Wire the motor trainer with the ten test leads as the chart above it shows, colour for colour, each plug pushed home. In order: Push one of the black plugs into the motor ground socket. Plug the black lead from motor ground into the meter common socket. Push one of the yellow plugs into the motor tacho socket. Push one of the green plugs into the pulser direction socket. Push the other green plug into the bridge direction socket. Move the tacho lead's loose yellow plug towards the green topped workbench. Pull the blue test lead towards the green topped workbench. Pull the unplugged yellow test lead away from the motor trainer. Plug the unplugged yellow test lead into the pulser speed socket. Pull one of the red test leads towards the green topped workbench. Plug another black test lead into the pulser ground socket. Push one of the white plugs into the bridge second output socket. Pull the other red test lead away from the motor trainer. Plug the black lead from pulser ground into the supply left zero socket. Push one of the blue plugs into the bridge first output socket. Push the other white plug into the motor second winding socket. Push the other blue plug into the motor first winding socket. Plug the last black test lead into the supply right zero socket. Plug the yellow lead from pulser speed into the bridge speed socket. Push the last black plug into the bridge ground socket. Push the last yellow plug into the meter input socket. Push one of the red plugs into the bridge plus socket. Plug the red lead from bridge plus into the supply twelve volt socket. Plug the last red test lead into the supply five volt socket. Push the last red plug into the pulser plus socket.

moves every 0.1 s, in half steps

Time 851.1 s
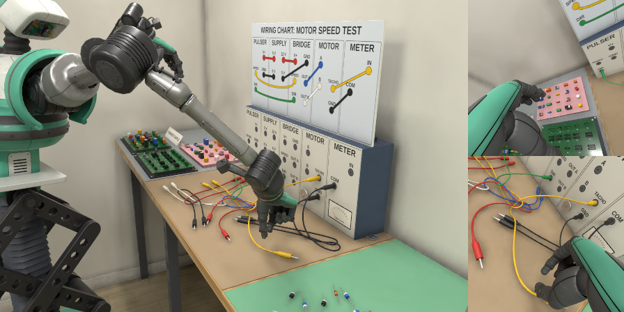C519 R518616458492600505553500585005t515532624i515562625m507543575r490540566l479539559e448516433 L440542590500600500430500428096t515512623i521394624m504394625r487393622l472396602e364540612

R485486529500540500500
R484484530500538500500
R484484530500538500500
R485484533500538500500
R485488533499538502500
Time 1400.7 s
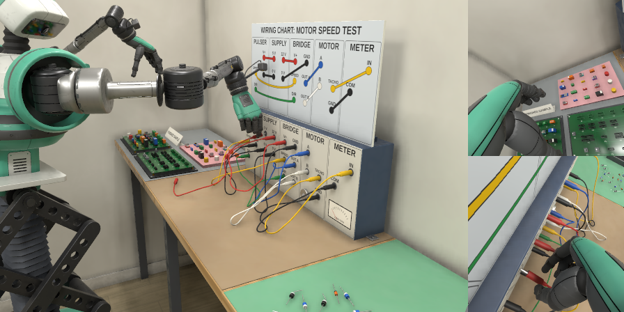C519 R516584562512590541539534414010t515529624i515565626m506543575r490540566l479539559e468538487 L417542621500600500430500428096t515512623i521394624m504394625r487393622l472396602e328533628

R497516505503500499500e501500503
R499506502
R500498500500500500500
hold
hold
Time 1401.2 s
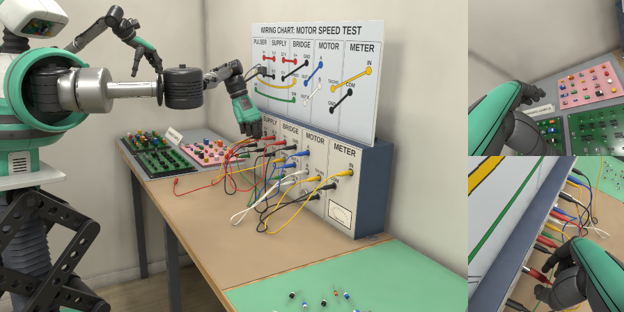C519 R516587563511590542539535415010t515529624i515565626m506543575r490540566l479539559e468538487 L417542620500600500430500428096t515512623i521394624m504394625r487393622l472396602e328533628

hold
hold
R499498497
hold
R501498498
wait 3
Rt500504500i500495500
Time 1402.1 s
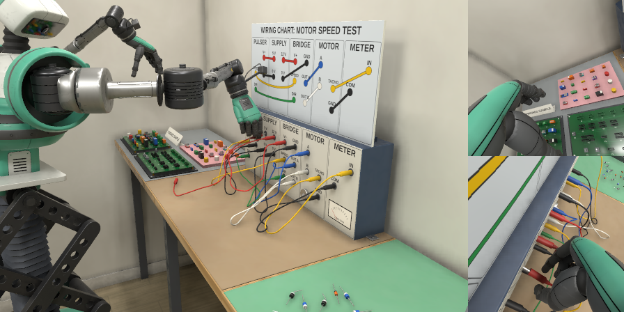C519 R516587563512590542539534415010t515529624i515565626m506543575r490540566l479539559e468537487 L417542621500600500430500428096t515512623i521394624m504394625r487393622l472396602e328533628

hold
Rt500504500i500494500
Rt500504500i501494500
Rt500504500i501494500
Rt500504500i500499499
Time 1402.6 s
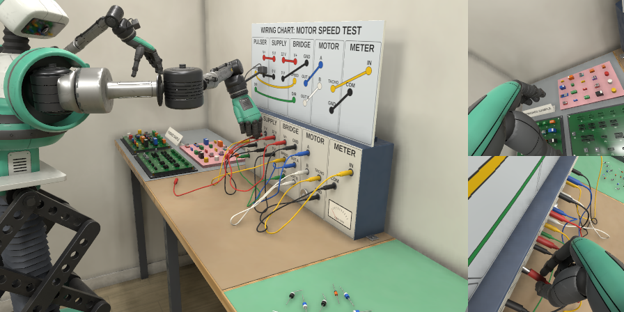C519 R516587563512590542539534415001t515535624i516558626m506543575r490540566l479539559e468537487 L417542621500600500430500428096t515512623i521394624m504394625r487393622l472396602e328533628

Rt500504500i500500499
R499498502t500503499i501493498m500500499
Rt500504499i501490498m500500497r500500497l500500498
Rl501500497
Rt500504498m500500497
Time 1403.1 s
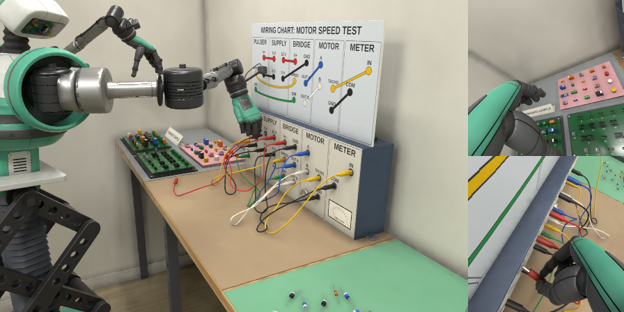C519 R516587563512590542539534415000t515536624i516557626m506543573r490540564l478539558e468537487 L417542621500600500430500428096t515512623i521394624m504394625r487393622l472396602e328533628

Rm500500497r500500497l501501497
Rt501505498m500500497
Rm500500497r500500497
Rm500500497r499501498l500501498
Rt501508497i502489496m500500497
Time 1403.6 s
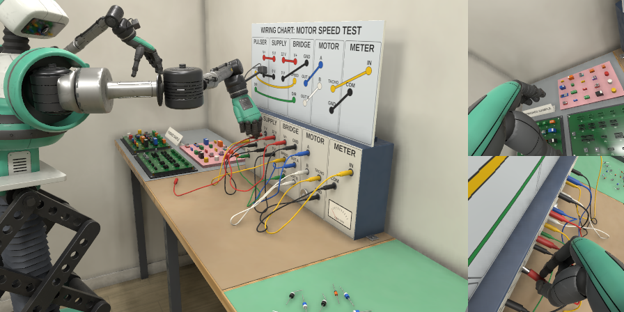C519 R516587563511590542539534415000t515536624i516556626m506544568r490541560l479540554e468537487 L417542621500600500430500428096t515512623i521394624m504394625r487393622l472396602e328533628

Rt501510497i502488496m500500497r500501498l500501498
R500500500501500498500t501509497m500500497r500501498l500501498
R502500501502500497500t500505499i501492497m500501498l500500499
R502502501502502497500m500501500r500501500
R500504500502502497500m500500501r500500501l500499501
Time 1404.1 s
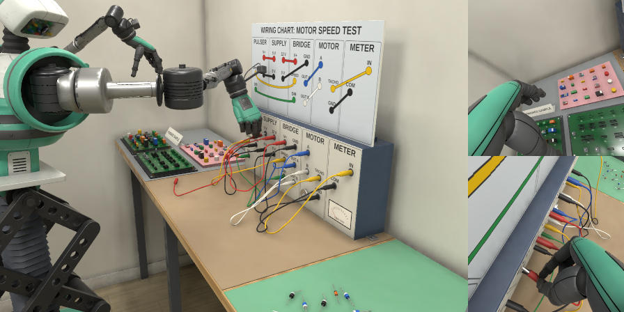C519 R516586562513590543539535415000t515539623i516553625m506545565r490542558l478541552e468538486 L417542620500600500430500428096t515512623i521394624m504394625r487393622l472396602e328533628

R500506500502502497500
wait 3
R502502501t501504499i501496499m500500501
Rt501503499i500497499
R502500501t501502500i500498500
Rt501501500i500499500r500500501l501500501
Rt501500500m500500501
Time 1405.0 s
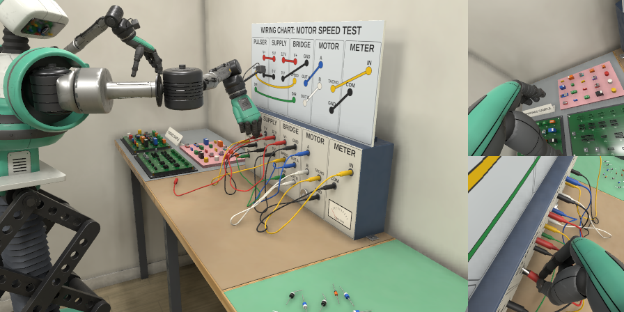C519 R516586562515589543539535415000t515538624i516553625m506544567r490542559l479540554e468538486 L417542621500600500430500428096t515512623i521394624m504394625r487393622l472396602e328533628

Ri500499500m500500502r500499502l501500502
Rt501499500m500500503r500499502
Rt501500500r500499502l500499502
Ri500500499
Ri500500499m500500499r500500499l500500499
R502502501t499500500i500501500
